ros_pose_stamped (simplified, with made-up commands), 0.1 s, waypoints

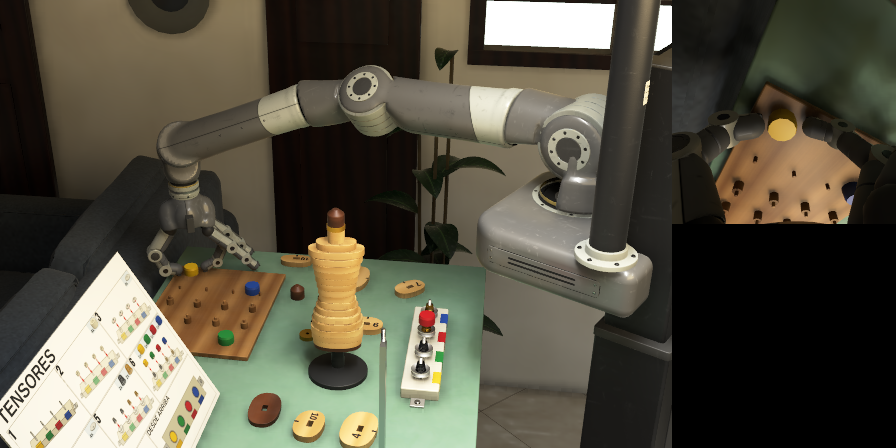R 787 207 15, 0 0 -100, -58 -81 0, 36, tips 0 -31 158, 30 124 157, 0 28 160, -30 124 157. Base. Camera -520 1336 981, 56 -69 -45, -78 -63 -1
pose: {position: {x: 0.7867, y: 0.2072, z: 0.0151}, orientation: {x: 0.952, y: -0.306, z: -0.001, w: 0.001}}
gripper: {position: 0.0363}
thumb: {thumb_x: 0.0000, thumb_y: -0.0311, thumb_z: 0.1580}
index: {index_x: 0.0303, index_y: 0.1242, index_z: 0.1571}
middle: {middle_x: 0.0000, middle_y: 0.0284, middle_z: 0.1602}
ring: {ring_x: -0.0303, ring_y: 0.1242, ring_z: 0.1572}
base: {forward: 0.0000, left: 0.0000, turn_left: 0.000}

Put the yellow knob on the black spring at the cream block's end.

pose: {position: {x: 0.7866, y: 0.2072, z: 0.0145}, orientation: {x: 0.951, y: -0.308, z: -0.001, w: 0.001}}
gripper: {position: 0.0262}
thumb: {thumb_x: 0.0000, thumb_y: -0.0261, thumb_z: 0.1580}
index: {index_x: 0.0303, index_y: 0.1240, index_z: 0.1574}
middle: {middle_x: 0.0000, middle_y: 0.0235, middle_z: 0.1602}
ring: {ring_x: -0.0303, ring_y: 0.1244, ring_z: 0.1570}
base: {forward: -0.0010, left: 0.0000, turn_left: 0.000}
